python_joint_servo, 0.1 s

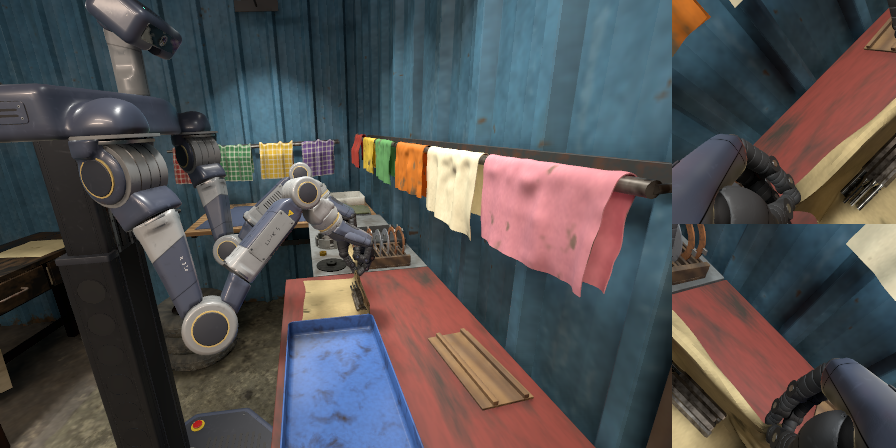R joints 22 28 -43 110 10 -92 17, 494 -104 959, 4 0 -100, 98 20 4, 0, tips 20 47 122, 25 57 126, 8 54 124, -10 43 56, -22 42 51. L joints -43 27 38 110 -10 -92 -14, 494 108 960, 4 -1 -100, -98 21 -4, 0, tips 18 -54 119, 23 -58 125, 5 -46 120, -11 -43 56, -22 -42 51. Torso joints 611. Base. Camera 384 -801 1290, 9 95 -29, 99 -11 -5
right.servo_j([0.375, 0.492, -0.743, 1.922, 0.182, -1.604, 0.290])
right.gripper.move(0.000)
right.move_thumb(0.020, 0.047, 0.122)
right.move_index(0.025, 0.057, 0.126)
right.move_middle(0.008, 0.054, 0.124)
right.move_ring(-0.010, 0.043, 0.056)
right.move_little(-0.022, 0.042, 0.051)
left.servo_j([-0.747, 0.465, 0.662, 1.926, -0.167, -1.608, -0.240])
left.gripper.move(0.000)
left.move_thumb(0.018, -0.054, 0.119)
left.move_index(0.023, -0.058, 0.125)
left.move_middle(0.005, -0.046, 0.120)
left.move_ring(-0.011, -0.043, 0.056)
left.move_little(-0.022, -0.042, 0.051)
torso.move(0.611)
base.move(0.000, 0.000, 0.000)

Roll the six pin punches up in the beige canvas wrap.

right.servo_j([0.376, 0.494, -0.740, 1.935, 0.186, -1.619, 0.290])
right.move_thumb(0.019, 0.073, 0.108)
right.move_index(0.020, 0.039, 0.118)
right.move_middle(0.005, 0.041, 0.117)
left.servo_j([-0.749, 0.465, 0.660, 1.938, -0.169, -1.622, -0.240])
left.move_thumb(0.019, -0.071, 0.108)
left.move_index(0.020, -0.040, 0.118)
left.move_middle(0.005, -0.042, 0.117)
left.move_little(-0.021, -0.041, 0.051)
